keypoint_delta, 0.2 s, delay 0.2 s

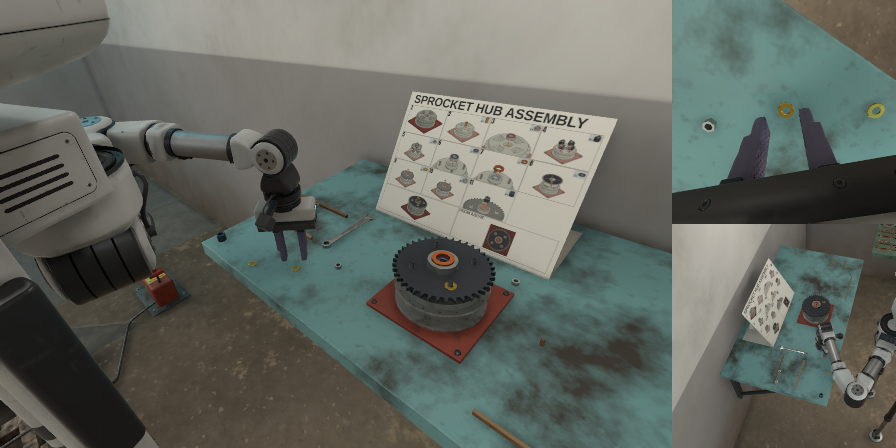R -127 457 596, 0 100 0, -100 0 3, 31. Base. Camera 500, -5 55 83, 100 9 0

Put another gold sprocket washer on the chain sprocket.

R498507501500500501500500500
